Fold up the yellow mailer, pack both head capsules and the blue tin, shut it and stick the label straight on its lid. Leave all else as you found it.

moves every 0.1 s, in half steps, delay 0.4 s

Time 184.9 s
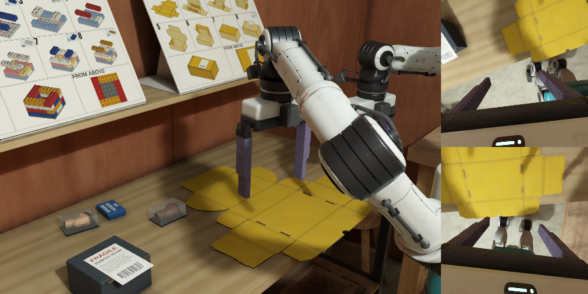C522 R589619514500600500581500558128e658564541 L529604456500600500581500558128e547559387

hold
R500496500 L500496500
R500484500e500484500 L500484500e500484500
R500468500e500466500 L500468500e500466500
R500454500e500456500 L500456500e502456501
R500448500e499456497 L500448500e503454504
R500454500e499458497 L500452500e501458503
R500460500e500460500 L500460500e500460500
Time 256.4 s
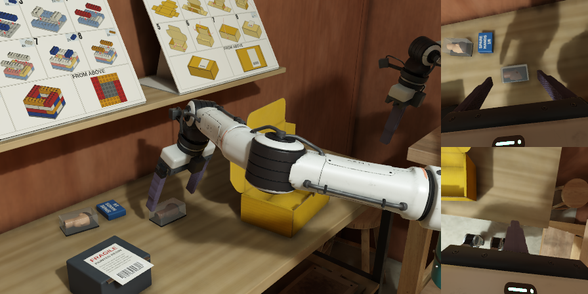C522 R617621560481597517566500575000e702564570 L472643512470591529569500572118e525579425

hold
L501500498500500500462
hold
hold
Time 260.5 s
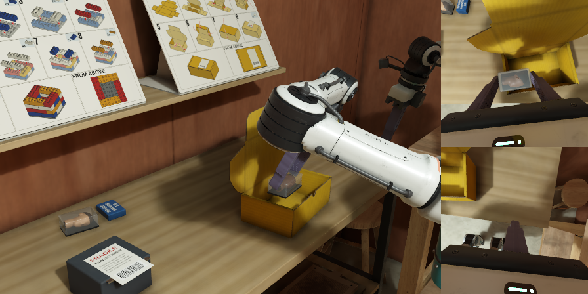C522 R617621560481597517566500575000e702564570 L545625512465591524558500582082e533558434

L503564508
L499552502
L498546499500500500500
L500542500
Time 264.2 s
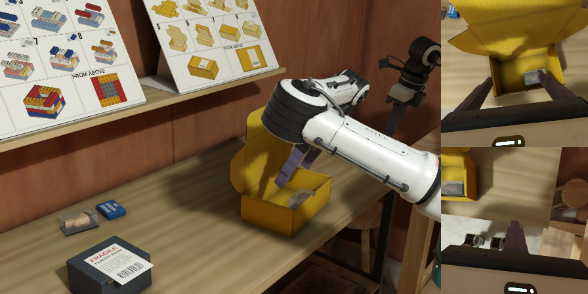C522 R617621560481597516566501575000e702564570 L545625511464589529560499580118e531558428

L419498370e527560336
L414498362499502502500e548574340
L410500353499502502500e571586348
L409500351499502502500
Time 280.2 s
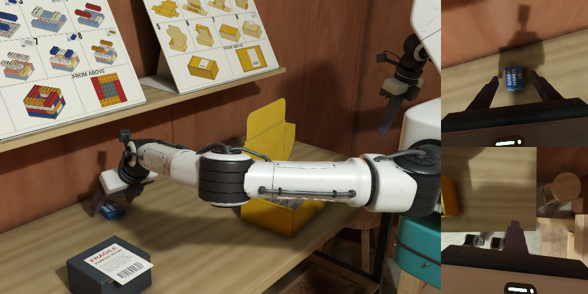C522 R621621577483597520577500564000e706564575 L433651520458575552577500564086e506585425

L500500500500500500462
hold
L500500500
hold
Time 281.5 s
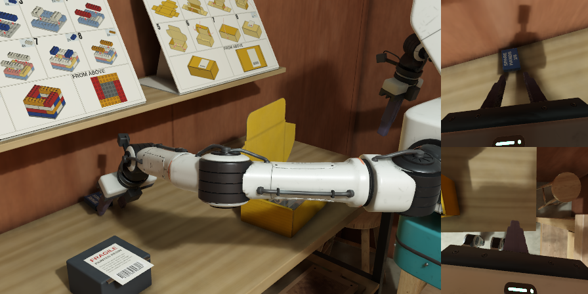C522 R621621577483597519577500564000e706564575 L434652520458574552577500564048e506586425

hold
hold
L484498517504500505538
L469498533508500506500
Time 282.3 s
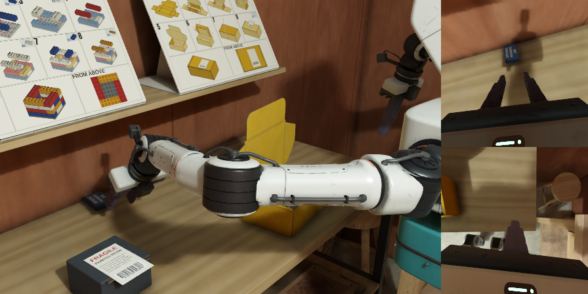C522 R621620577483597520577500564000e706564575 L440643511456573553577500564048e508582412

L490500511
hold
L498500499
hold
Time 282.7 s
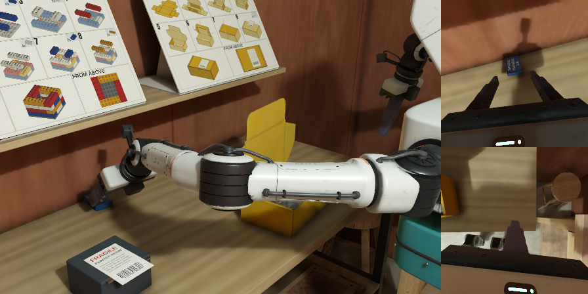C522 R621621577483597520577500564000e706564575 L433644519453567557577500564086e506584420

hold
L484516518
L469530538
L463538548
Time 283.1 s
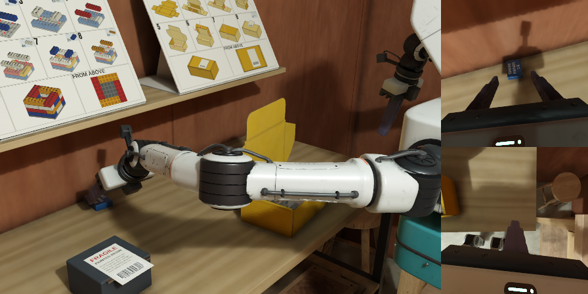C522 R621621577483597519577500564000e706564575 L431643521452566558576500564086e506584421

L463534544
L471528534
L478520525
L487510511
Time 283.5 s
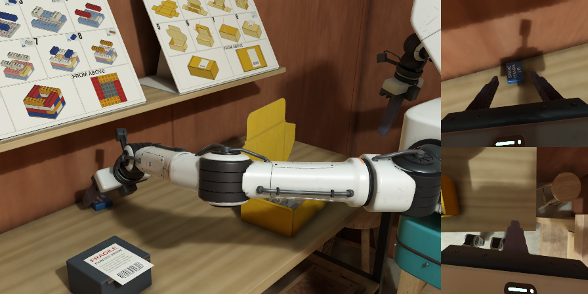C522 R621621577483597520577500564000e706564575 L427648526452566558577500564086e505586428

L496502503
hold
L500500500500500500462
hold
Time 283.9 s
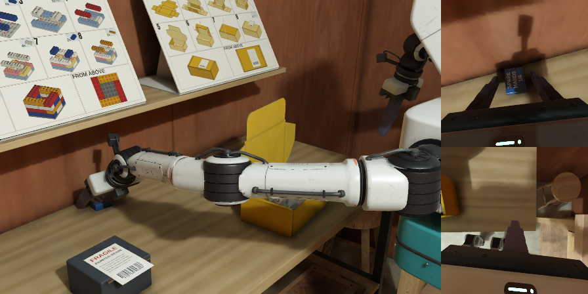C522 R621621577483597520577500564000e706564575 L421654533452566558577500564086e507594443

L500500500
hold
hold
hold
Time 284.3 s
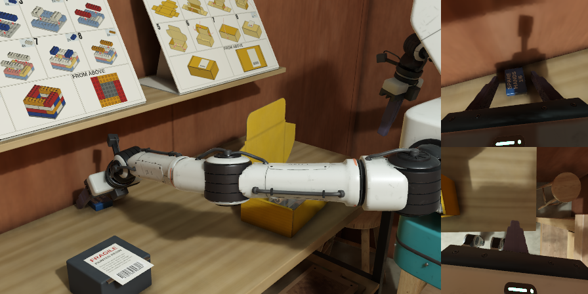C522 R621621577483597519577500564000e706564575 L421653533452566558577500564086e507594443

L502496496
L516476479
Re499500502 L532456460e488446424
L543452448
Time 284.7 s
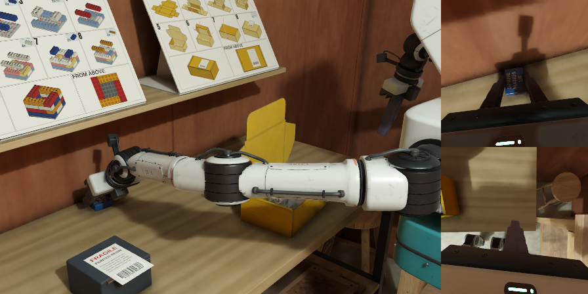C522 R621621577483597519577500564000e706564575 L421653533452566558577500564049e507594444

L547464450500500500500
L529482470
L509494491
hold
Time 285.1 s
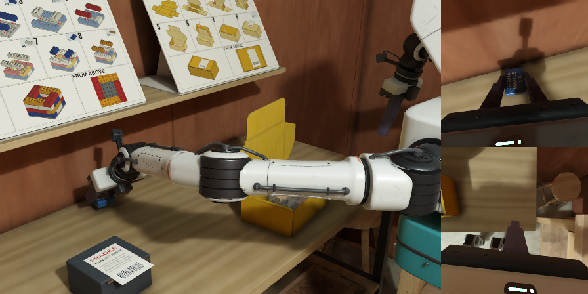C522 R621621577483597519577500564000e706564575 L425647527451566558576500565049e506588434

hold
L541486474497500496500
L582474448494498495500
L594468437494498495500
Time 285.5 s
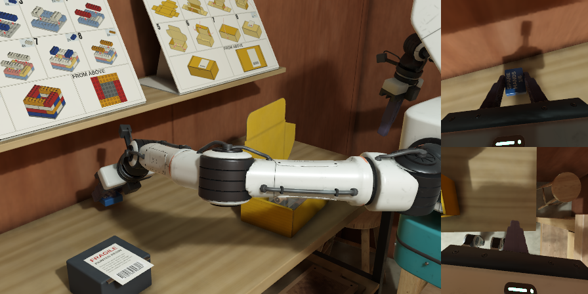C522 R621621577483597519577500564000e706564575 L430644522451566558576500565049e506583423

L596472438492498494500
L595474439488500489500
L596472442486500488500
L600474444485500485500
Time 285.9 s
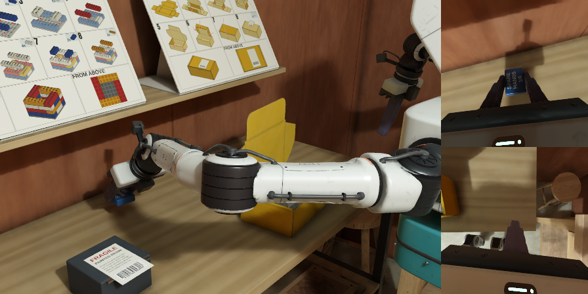C522 R621621577483597519577500564000e706564575 L445639513452569555576500565049e508581409

L600474444485500485500
L600474444484500487500
L596476446484500487500
L579482458486502488500
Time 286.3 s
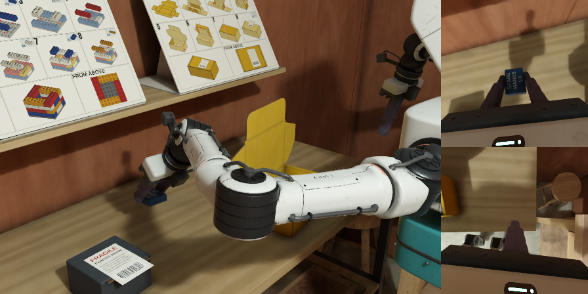C522 R621621577483597519577500564000e706564575 L463633502457576549575500566049e512582398

L556488471489502490500
L531494485
hold
hold
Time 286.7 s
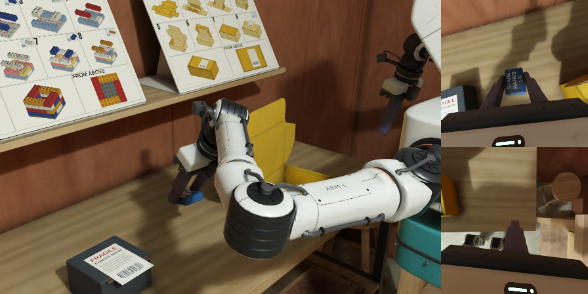C522 R621621577483597519577500564000e706564575 L484628490464584541575500566049e517583390

L500500500
B499500501
B496500511
B491500527
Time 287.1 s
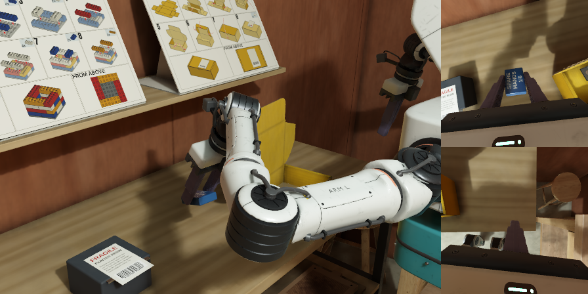C522 R621621577483597519577500564000e706564575 L490627487467586538575500566049e517583388

L500500496 B485499544
R499498497 B481499555
L502498496 B480499559
R498500499 L500498500500498500500 B482499554
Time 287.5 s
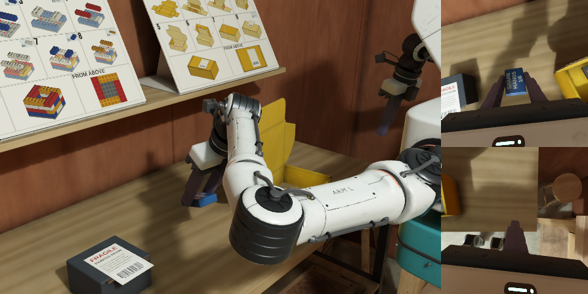C522 R617621575483597519574500567000e702564576 L490627480466587536573500568049e521583382

B486499543
B492500526
R501502503
R501502503 L498502504
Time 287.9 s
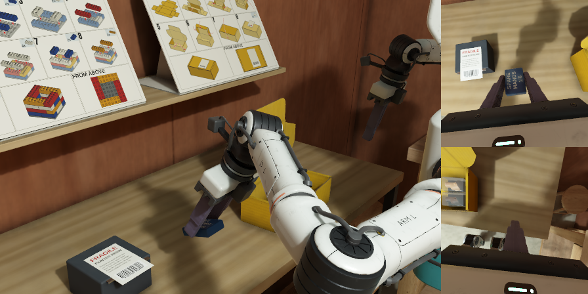C522 R605620565480597516563500578000e691564579 L494627452461587531561500579049e537584363

hold
hold
hold
L500500500500502500500
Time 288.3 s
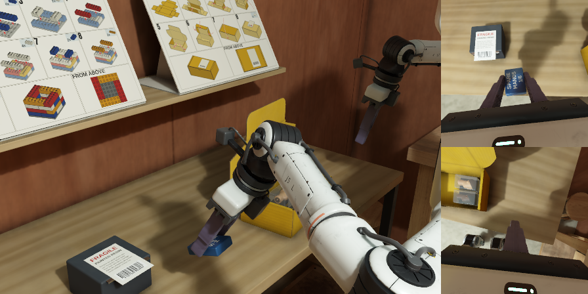C522 R600621561479597515558500582000e683564580 L497627440459587528556500583049e548583352

hold
hold
L524496540502500501500
L549494580501500503500
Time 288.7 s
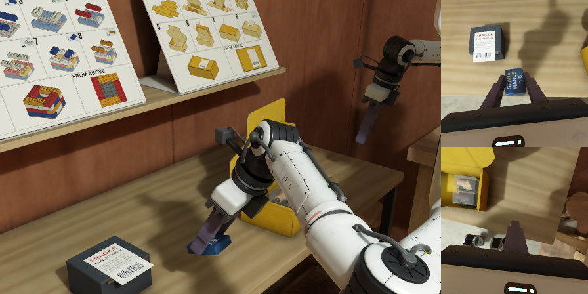C522 R600621561479597515558500582000e683564580 L497627441459587528556500583049e548583352

L556494595500500504500
L554496594503500504500
L553498593504500502500e455458581
L553498593504500502500e460456590
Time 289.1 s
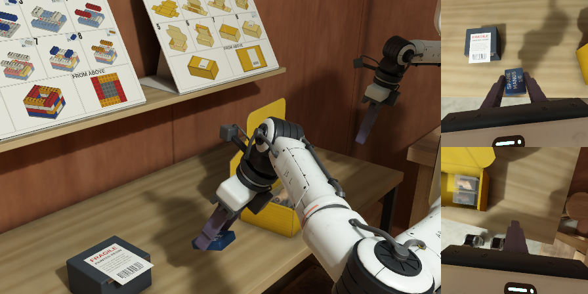C522 R600621561479597515558500582000e683564580 L500626447458586529556500583049e546582354

L549498596506500505500e465464597
L547502595507500508500e471472602
L544504597510502512500e478478606
L540504600512502515500e486484612
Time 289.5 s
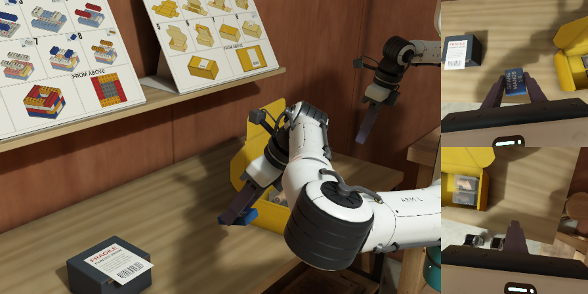C522 R600621561479597515558500581000e683565580 L512625468456585529556500583049e535574371

L541508598512500515500e493490616
L544512597514500516500e502498621
L549516600512500515500e512508628
L552526595510502515500e521514624
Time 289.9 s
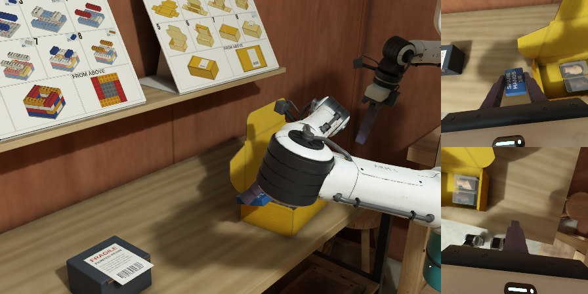C522 R600621561479597515558500581000e683564580 L523626492448578535556500583049e527566401

L531550566508502511500e517528588
L503572533e505542546
L494570511502502501500e499540520
L497556501
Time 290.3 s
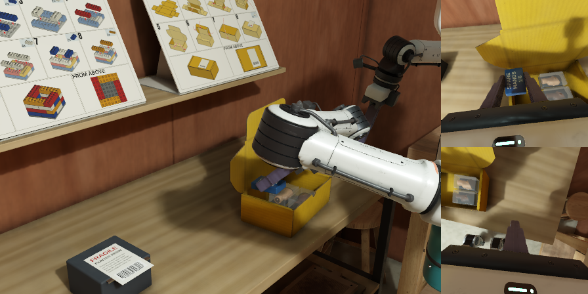C522 R600621561479597515558500581000e683564580 L533630514439568541556500583049e530567429

L500546500
L498544499
L498534499
L501522498
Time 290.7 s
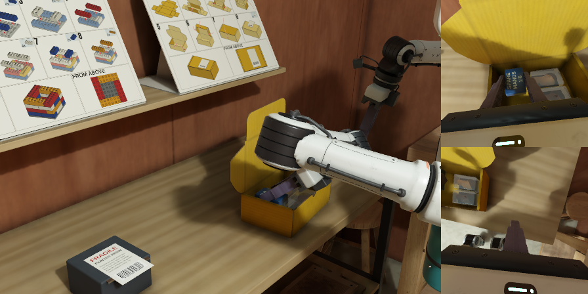C522 R600621561479597515558500582000e683564580 L534644519438566542556500583049e530575436

L501510498
L500502500500500500507
hold
hold
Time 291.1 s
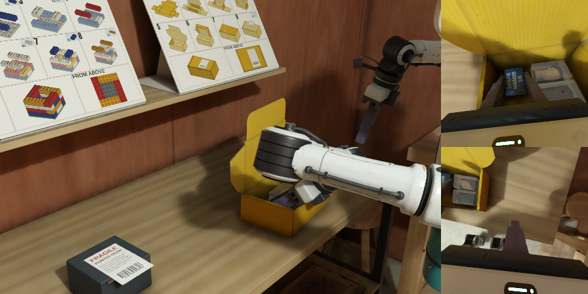C522 R600621561479597515558500582000e683565580 L533652519438566543557500583049e530579437

L500500500
hold
hold
hold
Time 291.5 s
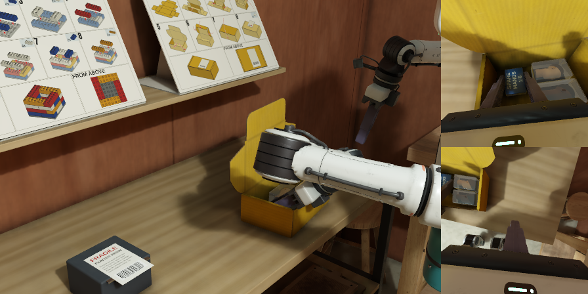C522 R600621561479597515558500582000e683565580 L534652519438566543557500582056e530580438

hold
R469492499497490496540 L505446496e502464492
R438484501497482494540 L510394494500500500504e505430482
R427482502497478492540 L506390492497502496500
R427484505497478492540 L498410490489506490500
R427486505496478491537 L477424467475514475500
R428488508497480494500 L455434440460522461500
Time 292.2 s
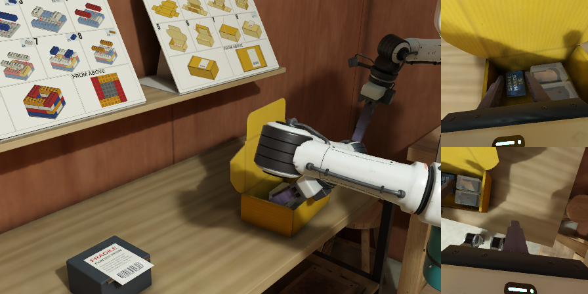C522 R595619561480597512554500584000e680563580 L534644518438565543557500583056e530577437

R428492508497480494500 L438442420454528453500
R427494509497478492500 L436452415454530453500
R427498514497478492500e419494473 L446470435455530456500
R431500516497480492500 L459484467460530461500
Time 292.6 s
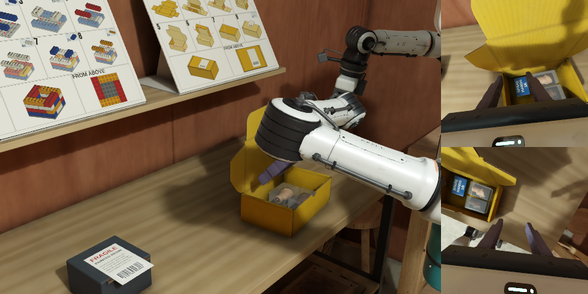C522 R579616562486599506539500592060e663558579 L531625513451579537563503578060e529564425

R445500514498484490500 L468494510470526475500
R461500509499488493500 L471500539483518489500
R479498505499494497500 L481502531492510498500
hold
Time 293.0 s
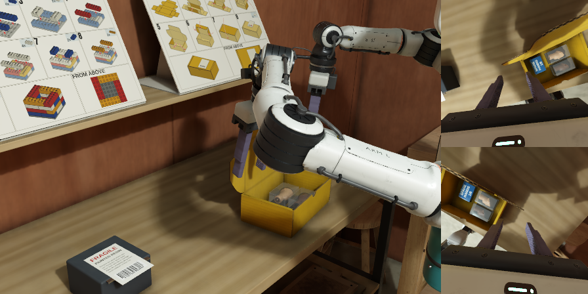C522 R563615564492600502523500597060e645557574 L518615497488598514579501561060e528563413

hold
hold
hold
hold
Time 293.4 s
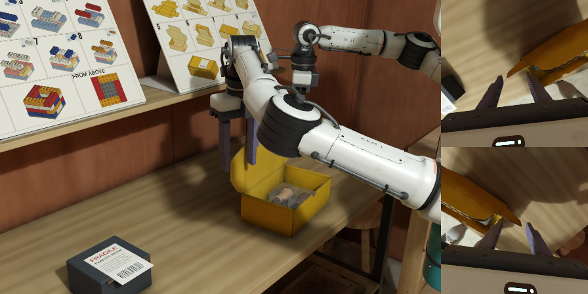C522 R556615565497600500515501599060e632558568 L513615502499600503586499551060e530563428

L499500502
hold
hold
hold
R490500488501504498500 L508502515498496499500
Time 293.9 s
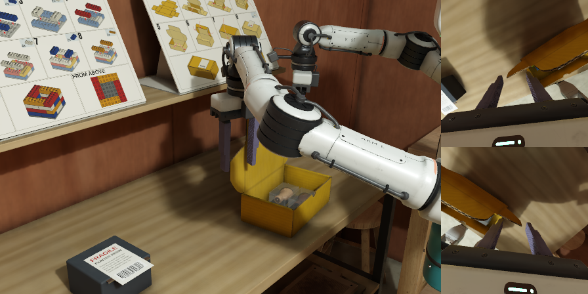C522 R556615565497600500516500599060e633558568 L513615502498600503586500551060e530563428

R485502476502510496500 L517502527496492500500
R489502478502514496500 L517500520497488501500
R498500487500518500500 L511500508500482500500
R499500481497528501500 L516498508503472499500e504490502
R500500478497540501500 L520498508502462496500e505488503
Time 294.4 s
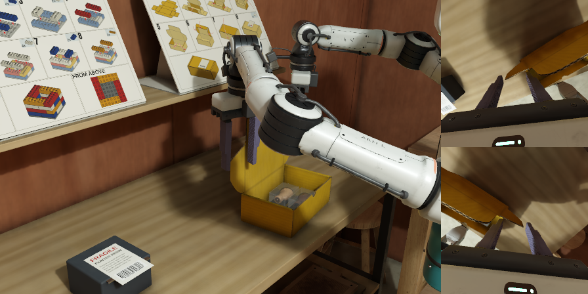C522 R555615563497600501518500598060e631558567 L515615505498600502585500553060e531563430

R499500472495542497500 L527500509499460493500
R495500466490536493500 L534500513497464489500
R497500458489522490500 L539500516494478486500
R504504459489508487469 L539504512492492485469
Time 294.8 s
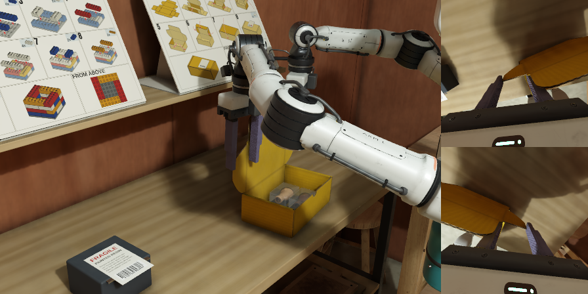C522 R555615561500600502537498593061e629557566 L516615505497600500573502568062e532562433

R506502463489500487500 L536502505492500485500
R507500470489498490460 L530500502493500487460
R508500481494500495460 L518500500497500494460
R506500492496500498460 L510500498499500497464
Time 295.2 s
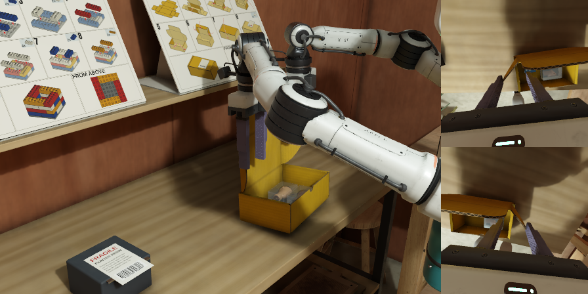C522 R556615553508600496557499582060e625557562 L524615507506600495557501582061e535562439

R502498496499500502463
hold
R500500500500500500500
hold
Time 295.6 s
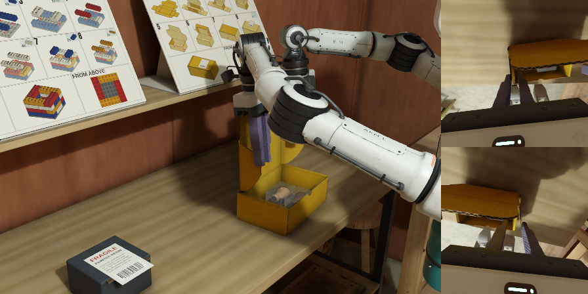C522 R558615549513599491556500583019e623558561 L529615507512599491557500582002e536563441

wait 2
R508508493510500512500 L510510494510500512500
R519520485518500525500e565476536 L519520485518500525500
R526528480523498533500e579476539 L526528480523500533500
R527534483524498535500e575482533 L526534480524500535500
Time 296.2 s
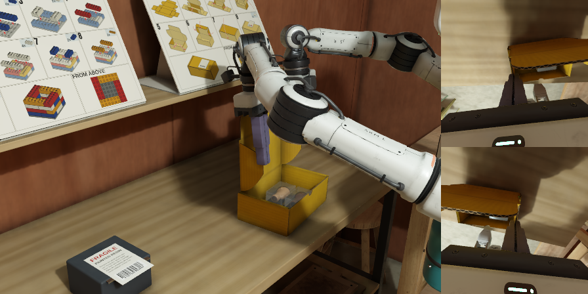C522 R558615549513599491557500582002e623558561 L529615507512599491556500583002e535563441

R527542483528500537500 L525542482527500539500
R527550483532500542500 L525550482530500543500e493494449
R523550483529500540500 L522550484529502540500e499496472
R515542488522500532500 L517544489522502532500
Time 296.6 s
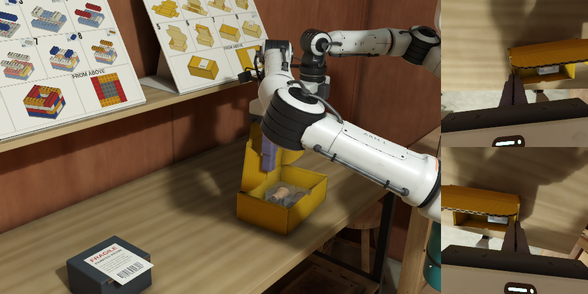C522 R561619547495600504557500582002e635554568 L532618505495600503556500583002e531561428

R508536493517500524500 L510536494518500525500
R507534495516500522500 L507534495516500522500
R505526496510498515500 L505526498510500515500
R502512496
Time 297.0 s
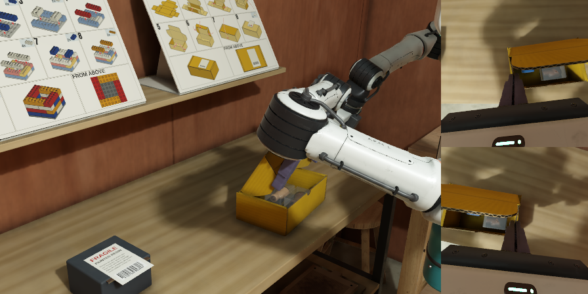C522 R566628543463589526557499582002e648552572 L537628501463589526557500582002e529560417

R499504497498500499500 L500504500498500499500
L500504500
hold
hold
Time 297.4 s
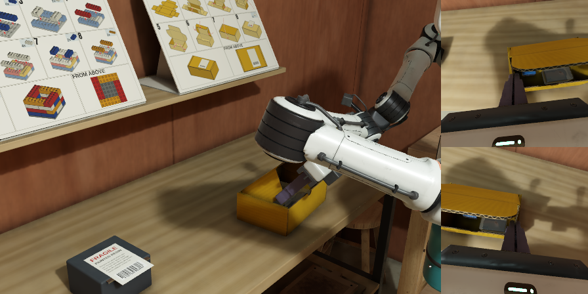C522 R568635542447576537557500582002e646554573 L539635500447576537557499582002e529562420

R500502500497498496514
hold
hold
R501502498499500497500
hold
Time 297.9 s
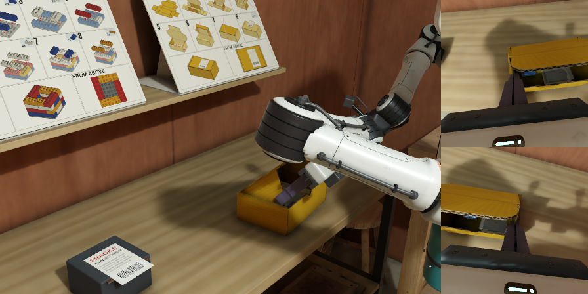C522 R568635542447576537557500582002e645554572 L539635500446576537557499582002e529562420

R499500502
R514496491496500495500
R541490474489500487500
R553488480485500481500
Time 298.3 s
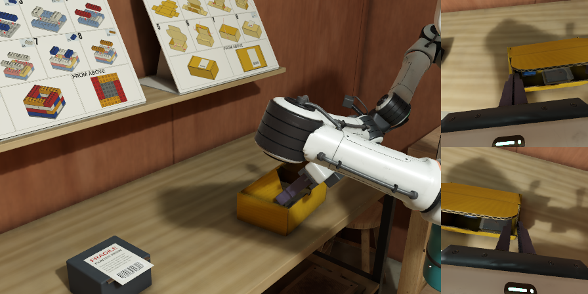C522 R568635542447577537557500582016e645554572 L539635500446576537557499582002e529562420

R548490512485500476500
R538488547480496483500e597512526
R529478578469490495500e644544535
R512470592462486500540
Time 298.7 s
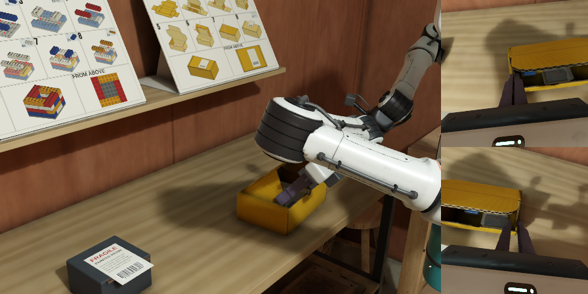C522 R574634538453582532557500582016e650552573 L539635500446576537557499582002e529562420

R483466588457484496540
R455466578459484492540
R439474565464486490540
R429482549469486490540
